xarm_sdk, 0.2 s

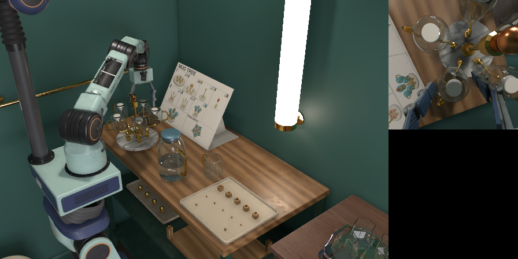R 507 453 945, -4 -5 -100, -99 11 3, 86. Base. Camera -392 -1197 1894, 51 70 -51, 80 -59 -2
arm.set_servo_cartesian([507.4, 452.7, 944.7, 178.0, -3.0, -96.1])
arm.set_gripper_position(531)
base.move(0.0, 0.0, 0.0)

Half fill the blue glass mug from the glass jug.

arm.set_servo_cartesian([507.4, 452.9, 944.8, 178.1, -3.0, -96.1])
arm.set_gripper_position(530)
